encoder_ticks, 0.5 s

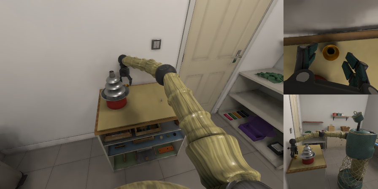R joints 96 17 68 39 109 82 -131, 1039 -216 73, 1 0 -100, -49 -87 0, 84. Torso joints 567. Base. Camera 131 -32 629, 74 -29 -61, -36 -93 0
3144,2244,2823,2497,3288,2979,562,84,567,0,0,2048

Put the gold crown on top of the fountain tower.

3125,2245,2821,2499,3283,2959,564,84,567,0,0,2048
